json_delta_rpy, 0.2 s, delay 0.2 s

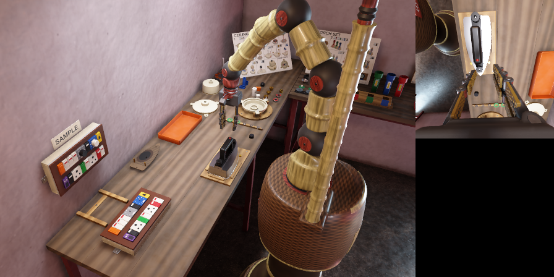R 447 -214 189, 1 1 -100, 100 0 1, 44. Base. Camera -47 1026 1122, 35 -72 -61, -90 -44 0

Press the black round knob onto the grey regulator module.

{"arm": {"position": {"x": -14.1, "y": -51.0, "z": -16.2}}}
